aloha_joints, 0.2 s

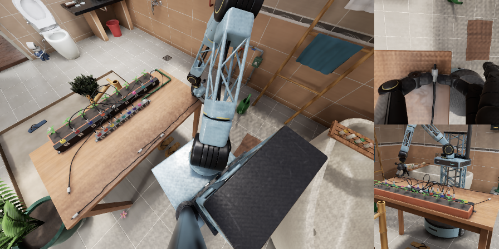R joints 50 41 20 122 -67 28 -162, 494 -362 4, -4 -24 -97, -99 -15 8, 7, tips 0 -20 156, 30 111 167, 0 10 156, -30 112 167. Torso joints 496. Base. Camera -8 163 830, 39 -30 -87, -61 -79 0
[0.876, 0.715, 0.343, 2.137, -1.165, 0.486, -2.829, 0.05, 0.000, -0.020, 0.156, 0.030, 0.111, 0.167, 0.000, 0.010, 0.156, -0.030, 0.112, 0.167, 0.496, 0.000, 0.000, 0.000]

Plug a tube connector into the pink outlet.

[0.880, 0.711, 0.349, 2.136, -1.153, 0.496, -2.842, 0.00, 0.000, 0.003, 0.143, 0.030, 0.103, 0.172, 0.000, -0.021, 0.134, -0.030, 0.104, 0.172, 0.496, 0.000, 0.000, 0.000]
